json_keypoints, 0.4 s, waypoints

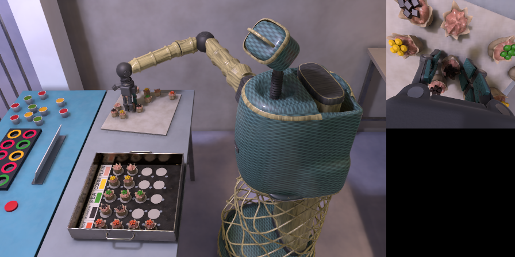R 652 -614 41, 1 0 -100, -37 -93 -1, 54. Base. Camera 530 1080 1261, -10 -75 -65, -98 18 -5
{"arm": {"points": [651.0, -614.7, 160.9, 666.1, -580.2, 41.2, 638.7, -648.7, 40.7]}, "base": [0.0, 0.0, 0.000]}

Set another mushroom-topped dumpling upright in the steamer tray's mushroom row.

{"arm": {"points": [650.6, -614.9, 161.1, 663.4, -587.3, 41.4, 641.6, -641.8, 40.9]}, "base": [0.1, 0.0, 0.001]}
